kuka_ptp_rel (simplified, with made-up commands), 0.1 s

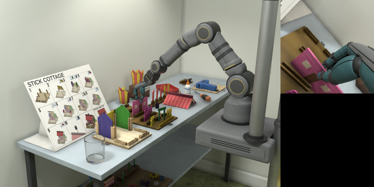R joints 3 33 0 101 11 10 -15, 583 -7 73, 0 -1 -100, 100 2 0, 0, tips 13 31 105, 18 45 106, 3 43 105. Torso joints 516. Base. Camera -380 1413 653, 53 -79 -30, -83 -56 0

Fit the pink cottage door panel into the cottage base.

GRIP(0.0)
SET_thumb({thumb_x 0.1, thumb_y -1.0, thumb_z -0.4})
